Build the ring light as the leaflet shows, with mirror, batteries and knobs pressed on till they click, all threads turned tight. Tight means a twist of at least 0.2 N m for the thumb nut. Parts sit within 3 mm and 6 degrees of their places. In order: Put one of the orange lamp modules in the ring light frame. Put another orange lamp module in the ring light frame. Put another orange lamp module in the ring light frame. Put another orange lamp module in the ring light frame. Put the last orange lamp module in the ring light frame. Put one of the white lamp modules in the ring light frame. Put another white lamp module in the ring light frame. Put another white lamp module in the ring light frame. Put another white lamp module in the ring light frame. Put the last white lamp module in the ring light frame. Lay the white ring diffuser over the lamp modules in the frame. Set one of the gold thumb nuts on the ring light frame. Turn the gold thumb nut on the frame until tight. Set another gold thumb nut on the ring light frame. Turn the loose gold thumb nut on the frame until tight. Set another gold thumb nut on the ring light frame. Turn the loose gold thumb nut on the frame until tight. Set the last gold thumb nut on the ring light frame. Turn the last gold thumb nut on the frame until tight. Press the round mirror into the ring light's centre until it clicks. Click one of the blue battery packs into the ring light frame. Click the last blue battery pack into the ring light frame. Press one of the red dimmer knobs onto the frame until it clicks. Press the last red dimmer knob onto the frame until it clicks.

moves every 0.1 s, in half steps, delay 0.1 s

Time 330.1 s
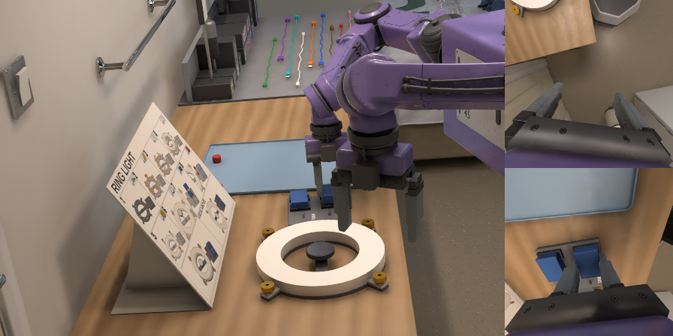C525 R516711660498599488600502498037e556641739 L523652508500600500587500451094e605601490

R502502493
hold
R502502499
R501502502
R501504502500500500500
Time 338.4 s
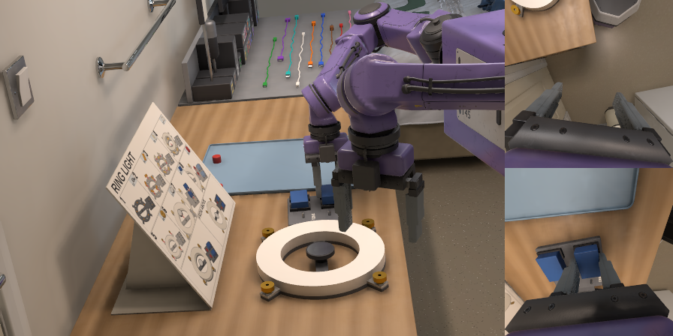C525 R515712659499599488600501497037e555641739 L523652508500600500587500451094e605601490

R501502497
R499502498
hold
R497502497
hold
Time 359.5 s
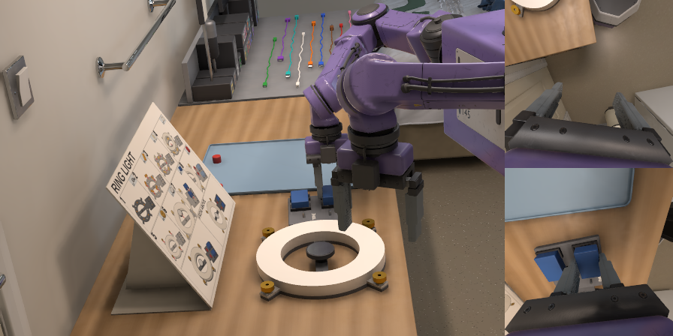C525 R516712659499599489600501495037e554641738 L523652508500600500587500451094e605601490

R501500491
R502502493
hold
R503502495497502499500
R501502497
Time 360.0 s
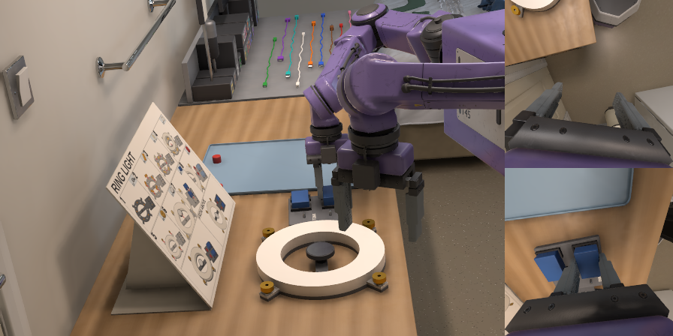C525 R516712658499599489600501495037e554642738 L523652508500600500587500451094e605601490

hold
hold
R501502497498500501500
R502502499498498501500
R500502500498496501500
hold
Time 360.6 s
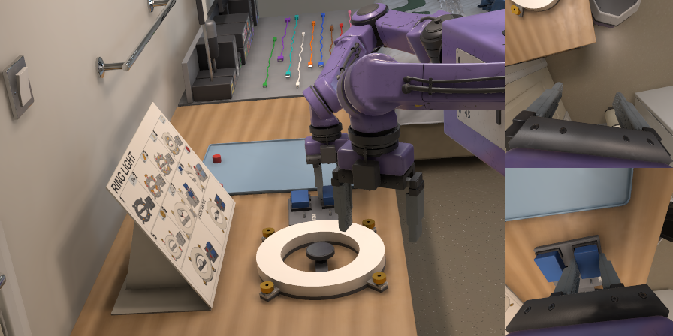C525 R516712658499599488600500495037e554641738 L523652508500600500587500451094e605601490

R500502500500496500500
R499502498
R499502496
hold
R495502497
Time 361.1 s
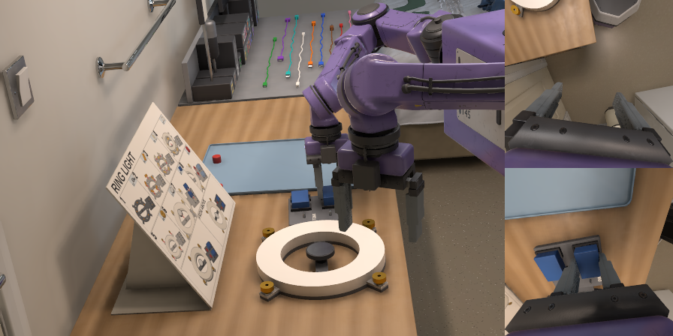C525 R516712658499599488600500497037e554641738 L523652508500600500587500451094e605601490

R494502496
hold
R492502494
R488502495
R500500500500500500500
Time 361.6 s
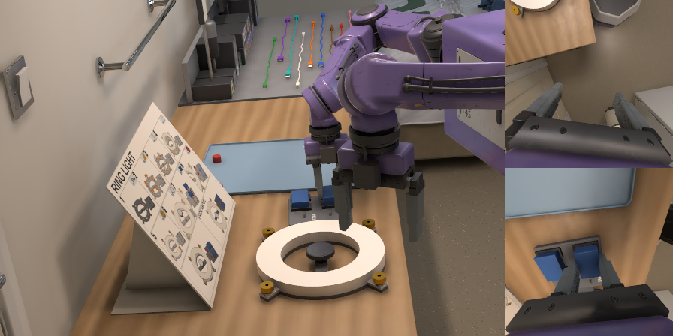C525 R516712658500599488600500498037e554642738 L523652508500600500587500451094e605601490

hold
hold
hold
hold
R502496499498504501500
R504492501498508501500
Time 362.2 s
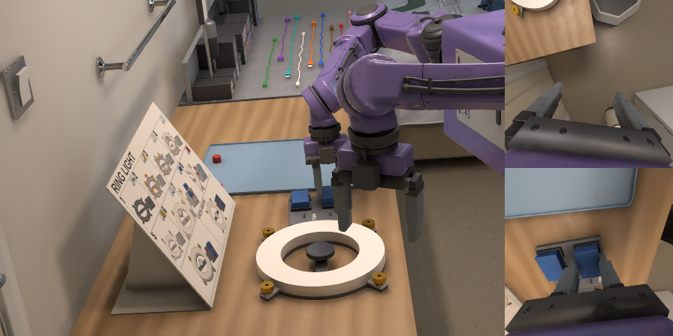C525 R515712658500599489600500498037e554642738 L523652508500600500587500451094e605601490

R504486501
R504484501498504501500
R501488502
hold
R499500503
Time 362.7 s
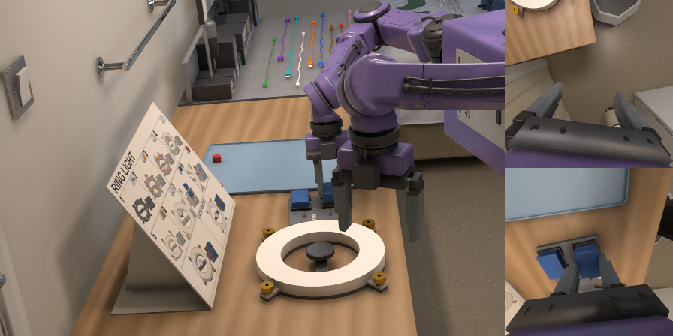C525 R516710659499599487600501494037e555640739 L523652508500600500587500451094e605601490

hold
R501502502
hold
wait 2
R500502500
R500504500500496500500
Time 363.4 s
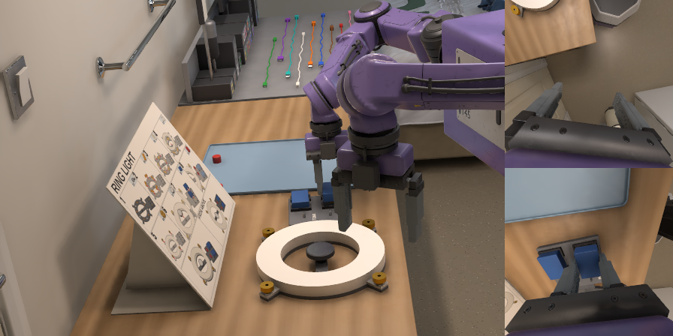C525 R516710659499599487600500494037e556640739 L523652508500600500587500451094e605601490

R498508501500494500500
R498510501
R500512500
R500512500
R502512499
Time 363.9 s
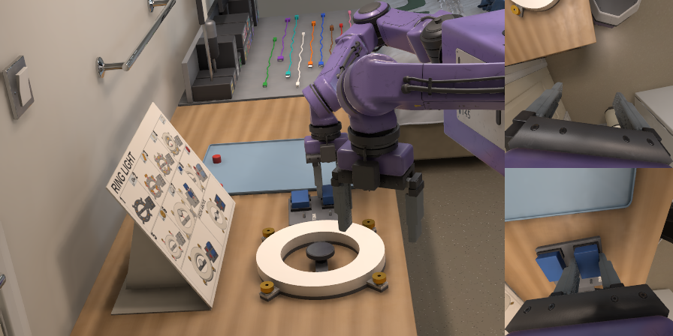C525 R516712659499599487600501497037e555641739 L523652508500600500587500451094e605601490

R500500500500500500500
hold
hold
hold
hold
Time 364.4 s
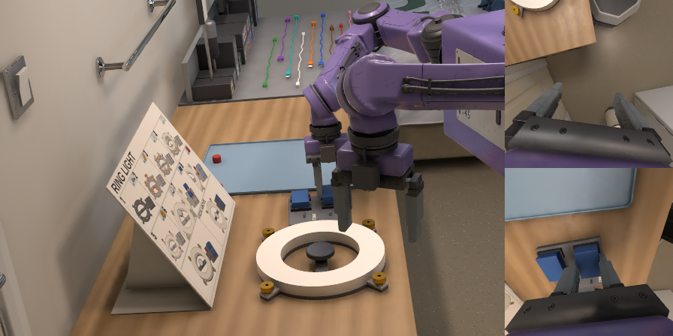C525 R516712659499599488600501497037e555641739 L523652508500600500587500451094e605601490

hold
hold
R503500501
R503502501
hold
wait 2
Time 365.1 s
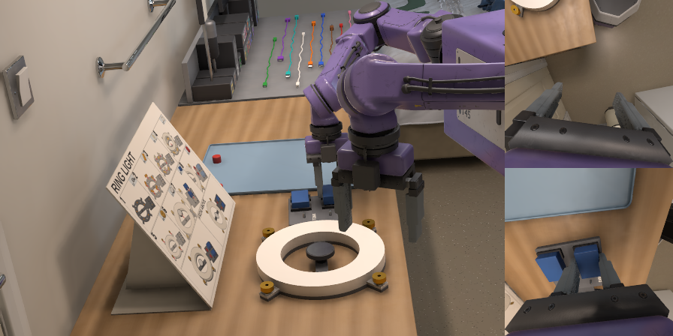C525 R516712659499599488600501497037e555641739 L523652508500600500587500451094e605601490

R500504500
hold
R500502500
hold
R501502502
R503504501
R504502499
R501502497
hold
R497502497
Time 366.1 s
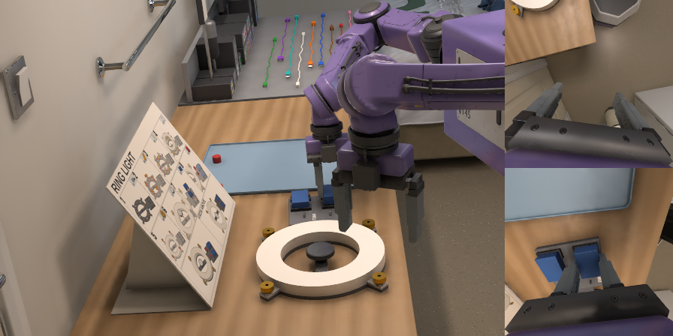C525 R516712659499599488600501497037e555641739 L523652508500600500587500451094e605601490

hold
R495502497
R496502501
R499502503
hold
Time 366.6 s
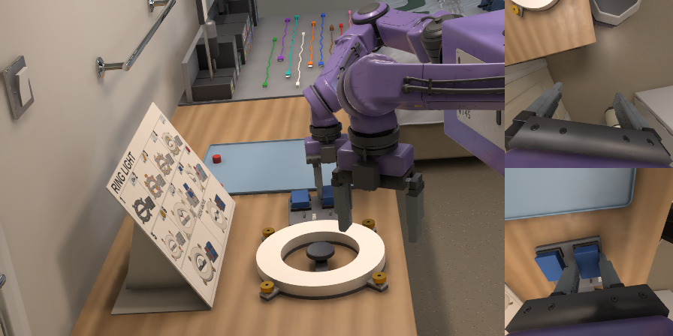C525 R516712659499599488600501497037e555641739 L523652508500600500587500451094e605601490

R498504501500502500500
R500506500
hold
hold
R500504500
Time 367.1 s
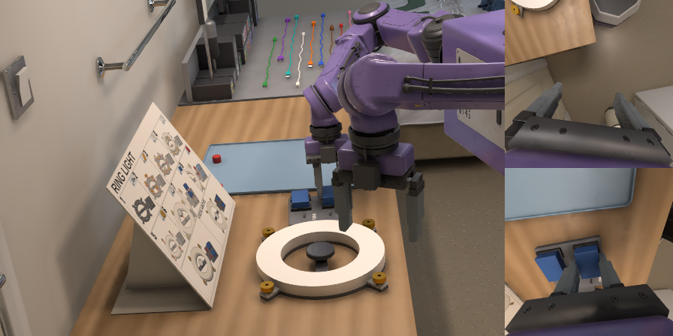C525 R516712659499599487600501496037e555641739 L523652508500600500587500451094e605601490

hold
R500502500
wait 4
R498504501
R501502502
hold
R502504499
hold
R502502499
R501502497
R499502498
hold
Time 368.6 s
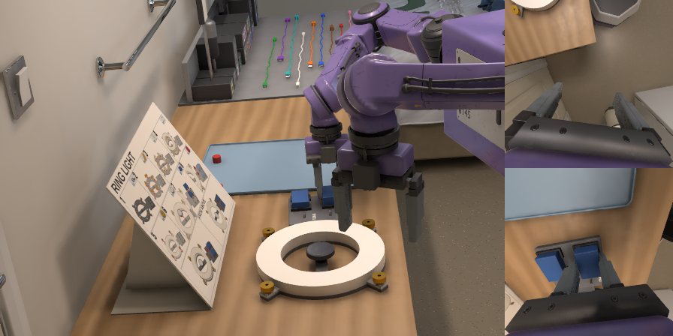C525 R516712659499599487600501496037e555641739 L523652508500600500587500451094e605601490

R497502497
R497502499
hold
R496502501
hold
R497502503
R499502503
R499504504
hold
R501502504
R503502503
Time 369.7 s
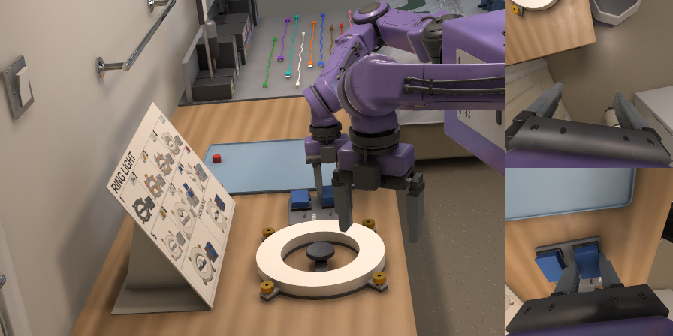C525 R516712659499599487600501496037e555641739 L523652508500600500587500451094e605601490

R503504503
hold
R504504501
R506502500
R506502498
hold
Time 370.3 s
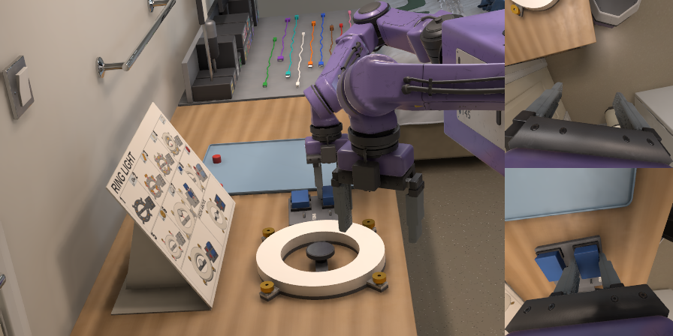C525 R516712659498599487600501496037e555641739 L523652508500600500587500451094e605601490

R503504497
R503502495
R500502494
hold
R498502494
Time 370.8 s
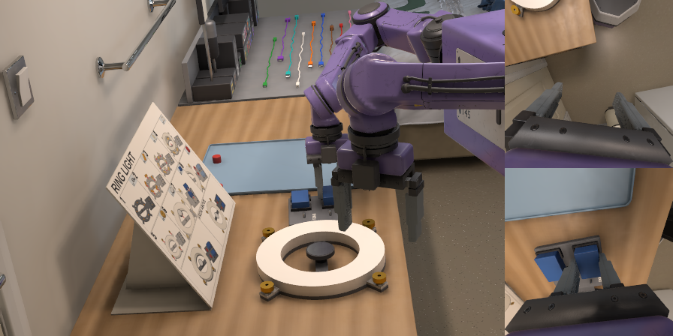C525 R516712659498599488600501496037e555641739 L523652508500600500587500451094e605601490

R496502493
R494502494
R494500494
R494500496
R496502499
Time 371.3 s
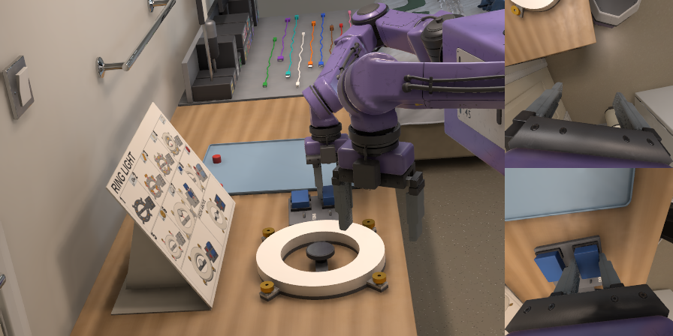C525 R516712659500599488600500496037e554641738 L524652508500600500587500451094e605601490

R496502501
R499502503499498503500
R501502504
R501502504
R503502503
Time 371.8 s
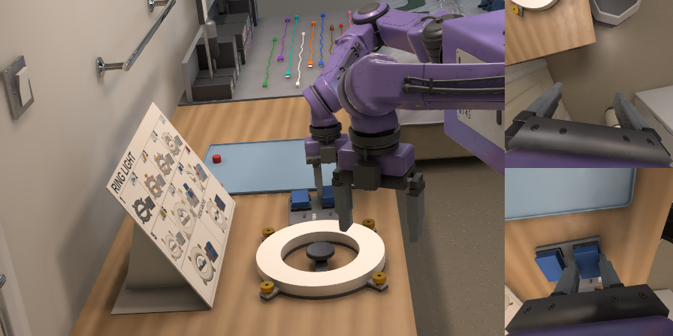C525 R516712659499599488600501497037e555641739 L523652508500600500587500451094e605601490

R503504503500502500500
R503504501
R503502503499504498500
R501504504
hold
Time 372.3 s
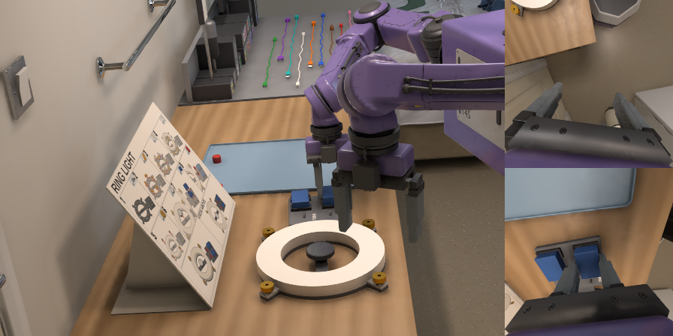C525 R516712659498599487600501496037e555641739 L523652508500600500587500451094e605601490

R500504506
R501504508
R503504510
R501500502500500500500
hold
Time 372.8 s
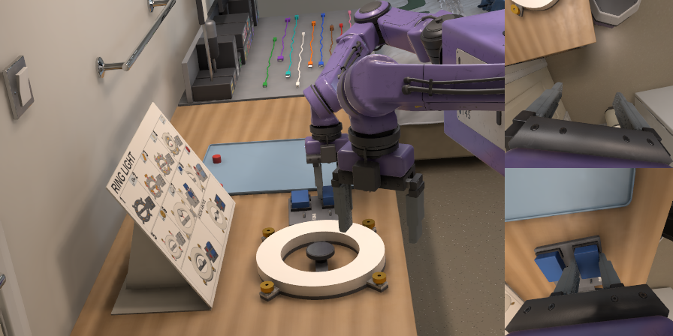C525 R516712659499599486600501495037e556640739 L523652508500600500587500451094e605601490

hold
hold
hold
R499496504504498499500
R498492507504498501500
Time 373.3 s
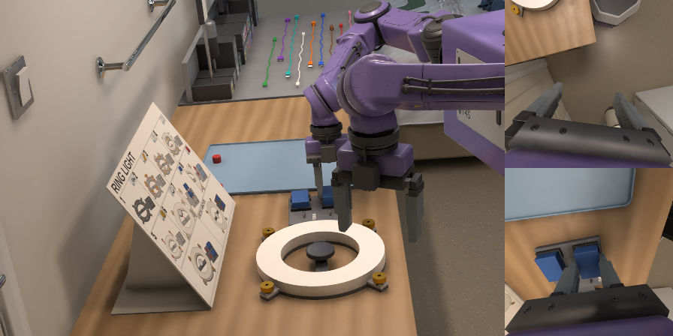C525 R516712659498599486600501495037e556640739 L523652508500600500587500451094e605601490

R498488507
R500486506
R501488502
hold
R499498498502500499500
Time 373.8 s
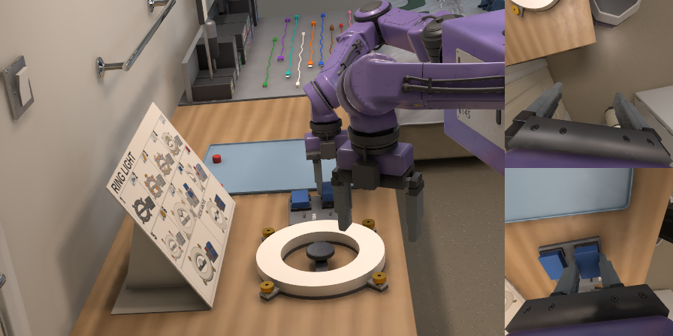C525 R516710660498599488600501496037e556640739 L523652508500600500587500451094e605601490

hold
R502502499
hold
hold
R500500500
hold
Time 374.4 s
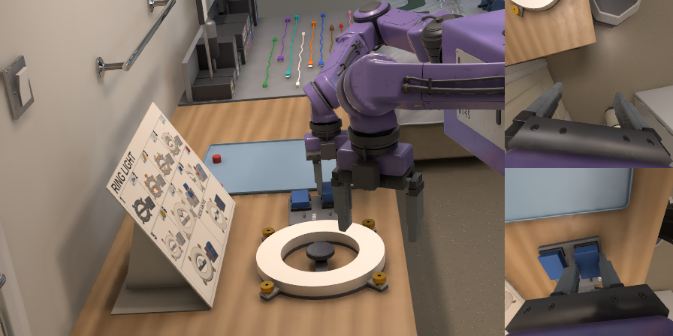C525 R516710659499599489600501496037e555640739 L523652508500600500587500451094e605601490

hold
R499500498
R500502494
R500504494
R501506496
R499506498
R500508500
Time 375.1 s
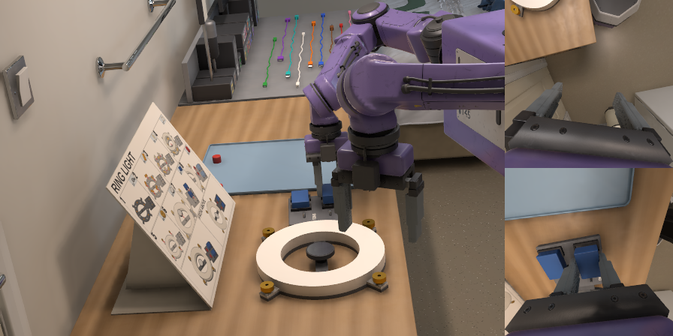C525 R516711659499599489600501496037e554641738 L523652508500600500587500451094e605601490

R500508500
R500510500
R502514499
R502516499
R502520499
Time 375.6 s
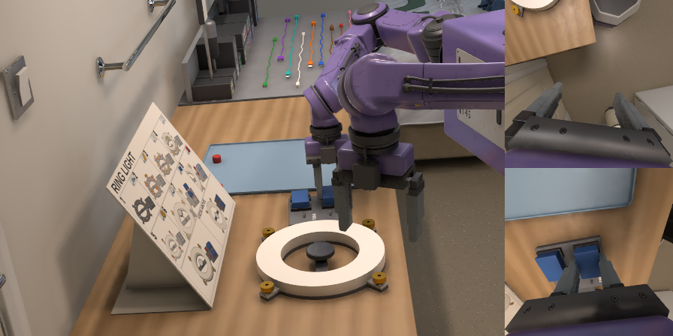C525 R516712659498599489600501496037e554641738 L523652508500600500587500451094e605601490

R502524499
R500526500
R500528500
R500528500
R500530500
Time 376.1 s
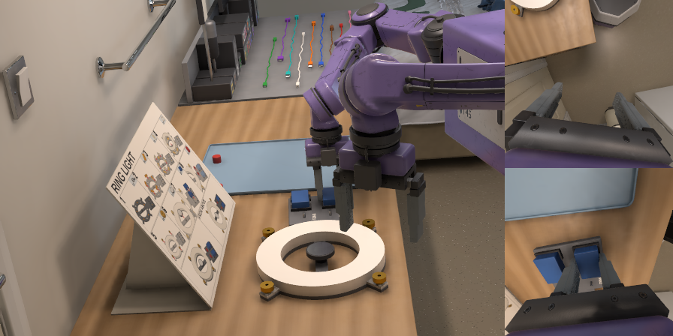C525 R516713659499599489600501496037e554641738 L524652508500600500587500451094e605601490

R500532500
R498502501
hold
hold
hold
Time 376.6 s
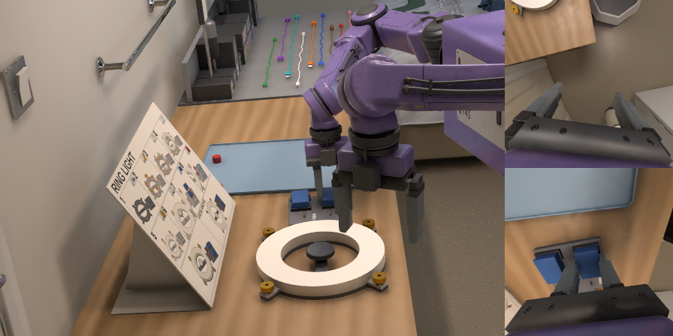C525 R516713659499599489600500496037e554641738 L523652508500600500587500451094e605602490

hold
hold
R500500500
R500498500
hold
R500496500
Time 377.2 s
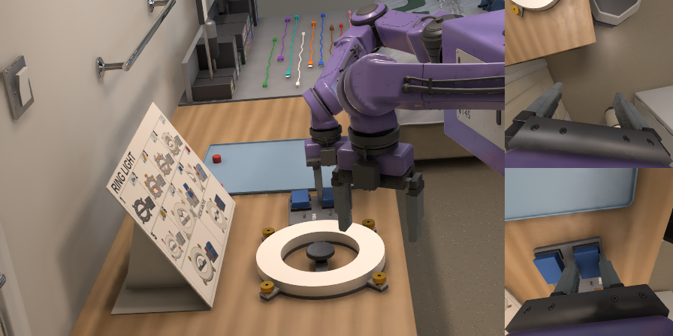C525 R516713659499599489600501496037e554641738 L523652508500600500587500451094e605601490

hold
hold
hold
R500498500
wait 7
R500500500500500500510
hold
hold
hold
R500498500
R500490500
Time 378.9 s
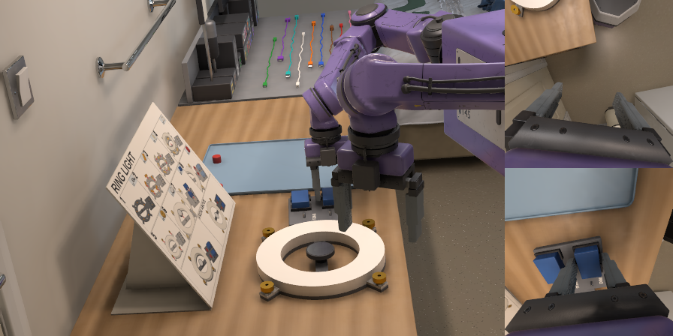C525 R516713659499599489600501496047e554641738 L523652508500600500587500451094e605601490

R500480500498500501500
R500472500
R501468502500500500500
R501472502508500499500
R501476504514500498500
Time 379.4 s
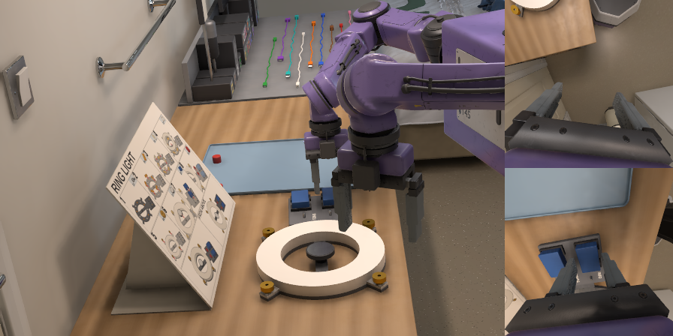C525 R516708659499599489600501496047e555640739 L523652508500600500587500451094e605601490

R501480504518500498500
R499482504518500498500
R499486504514500498500
hold
hold
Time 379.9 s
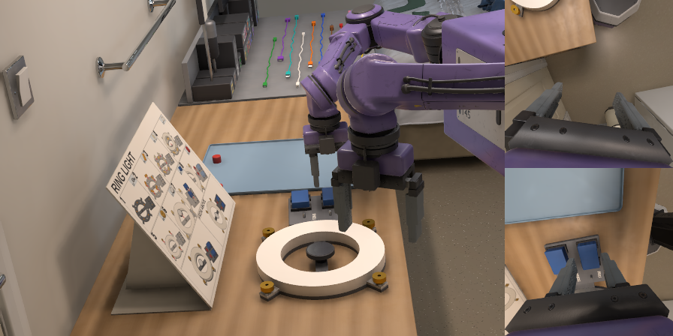C525 R516704660500600500600500496047e550641736 L523652508500600500587500451094e605601490

hold
R498500501500500500491
R483502507
R462502519500502500500
R435502534500504500500
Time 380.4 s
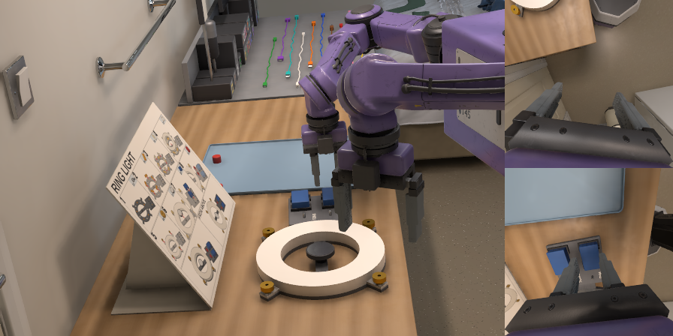C525 R514704660500600501600500496038e549641736 L523652508500600500587500451094e605601490

R415504544500506500500
R401504551501506502500
R394506555501506502500
R390504556501508502500
R389504559500508500500
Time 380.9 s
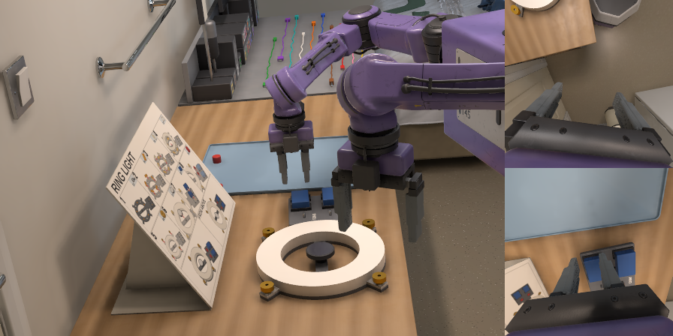C525 R495705670501600501600500492038e548641735 L523652508500600500587500451094e605601490

R388504557501508502500e467514477
R387504560501506502500
R388506557501506502500
R388504557501508502500
R394504555501508502500
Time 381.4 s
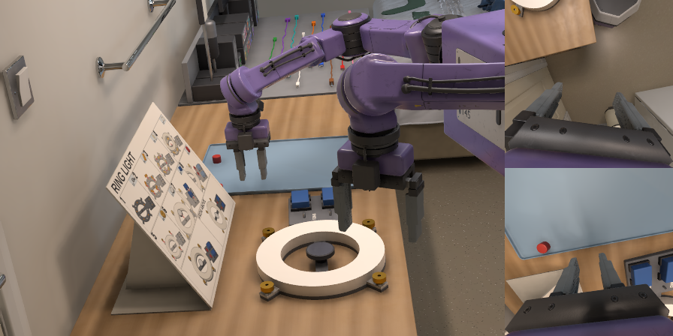C525 R471706682501600501599499487038e541643730 L523652508500600500587500451094e605601490

R401506553501506502500
R417508543501504502500
R437512533501504502500
R462512519
R483514507
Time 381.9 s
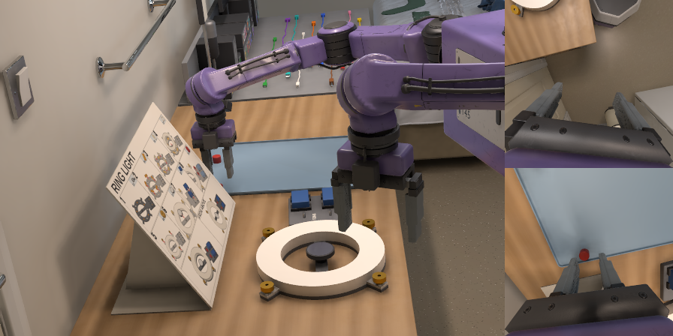C525 R453708692501600500599499483038e531645721 L523652508500600500587500451094e605601490

R496512501
R500508500
hold
hold
hold
R500512500e502510499
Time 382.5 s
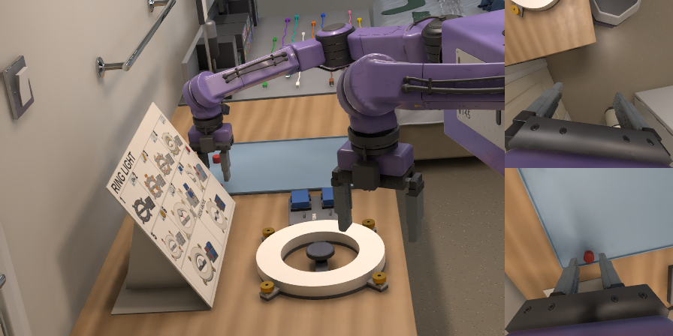C525 R452710692500600501598500483038e530645720 L523652508500600500587500451094e605601490

R500526500e501516497
R500536500
R500536500
R501524502
hold
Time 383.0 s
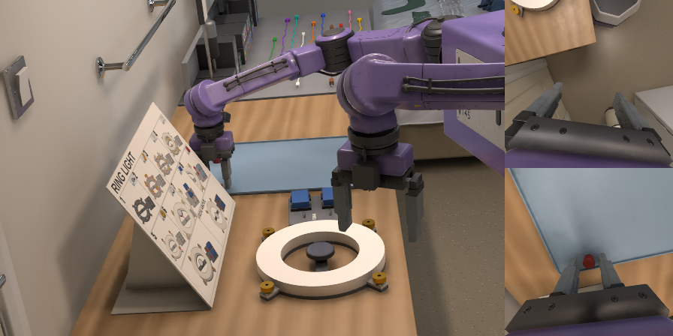C525 R452716692500600501598500483038e530648719 L523652508500600500587500451094e605601490

hold
R500500500500500500472
hold
hold
hold
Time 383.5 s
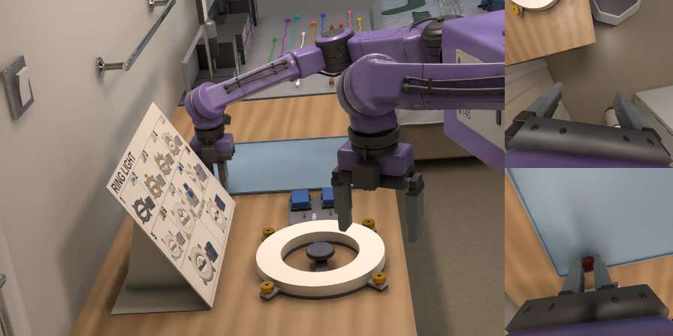C525 R452717692500600501598500483021e530648719 L523652508500600500587500451094e605601490

R500496500
R500478500
R507458502
R532442509
R564442517
R595456526
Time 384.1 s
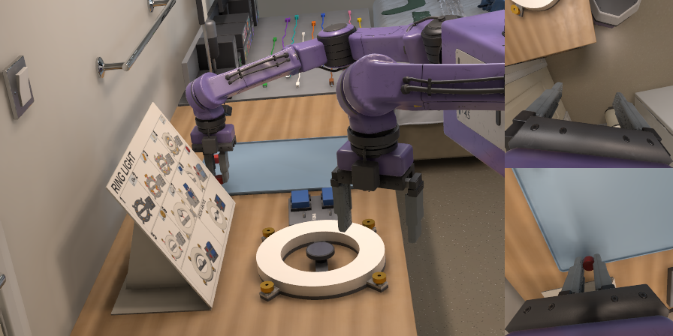C525 R454710693500600501598500483021e531646721 L523652508500600500587500451094e605601490

R615476530
R625492516
R627500495
R615500459
R598500424
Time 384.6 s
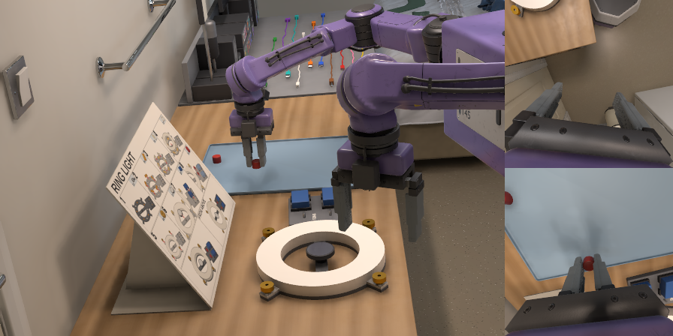C525 R478705696499600501598501483021e549640736 L523652508500600500587500451094e605601490

R574500396
R552502382
R539502374e451518472
R532500372e440522465
R530500371e433526454
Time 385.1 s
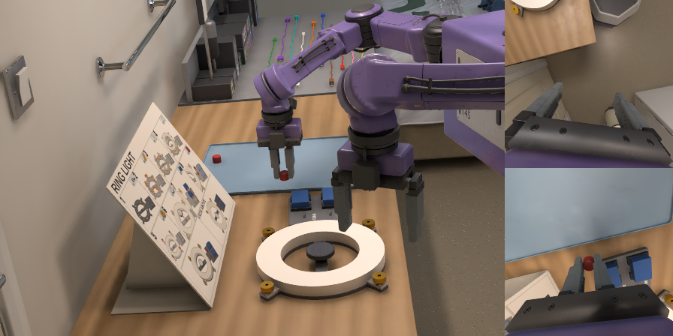C525 R492705674500600501598500483021e549640736 L523652508500600500587500451094e605601490

R528500371e428524446
R527502374
R525504383
R520512405 L500500500
R516518432
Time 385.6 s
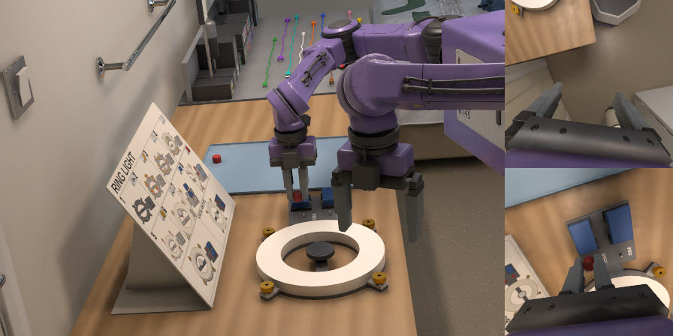C525 R498706647500600501598500483021e534645724 L523652508500600500587500451094e605601490

R509520462
R503518484
R501514496
hold
R500504500
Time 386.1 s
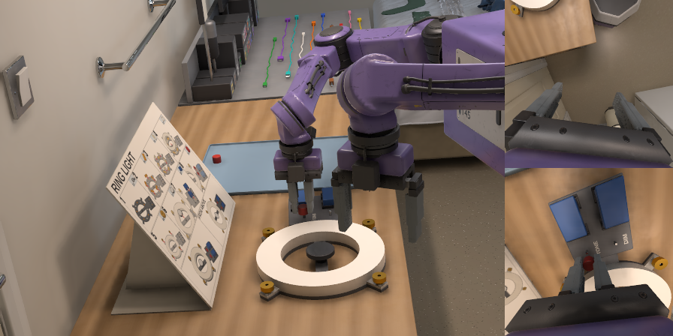C525 R499710641500600501598500483021e529647718 L523652508500600500587500451094e605601490

hold
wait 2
R501500504
R501500508
R502500512e509506510
R500502515
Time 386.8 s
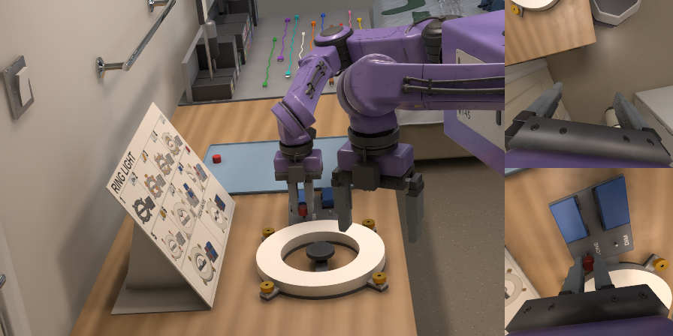C525 R499710641500600501598500483021e530647719 L523652508500600500587500451094e605601490

R500504515
R500504515
R501504510
R502504506
R501506502
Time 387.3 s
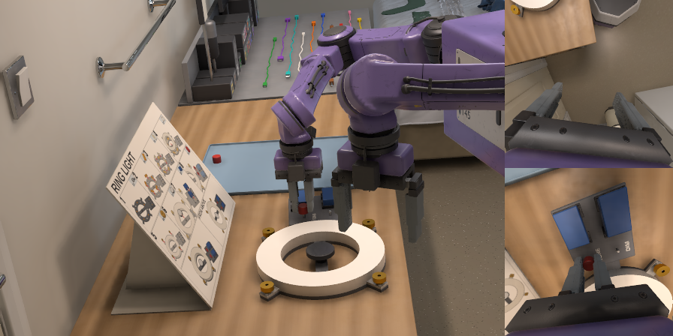C525 R500711644500600500599500483021e532648721 L523652508500600500587500451094e605601490

R500510500
R500512500
R500512500
R500512500
R500512500
